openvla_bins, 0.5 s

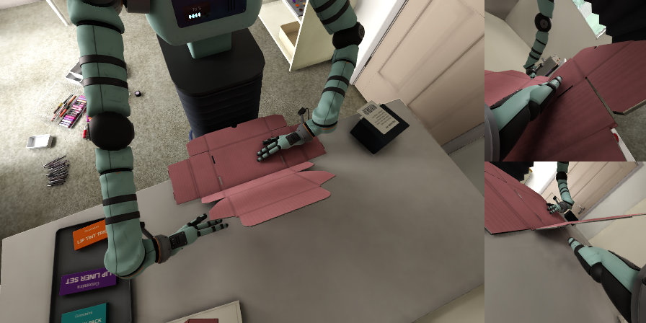R -125 215 642, 26 30 92, 90 -43 -11, 24, tips 47 87 63, 22 118 84, 3 129 86. L 117 -33 792, -35 46 82, 80 -31 51, 25, tips 46 -87 62, 22 -120 82, 3 -130 84. Base. Camera 1473, 0 -40 -91

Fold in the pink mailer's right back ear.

110 102 135 116 92 124 76 128 128 128 128 128 128 128 128 128 133 133 125 127 139 146 32 128 128 128 128 128 128 128 128 128 128 128 128
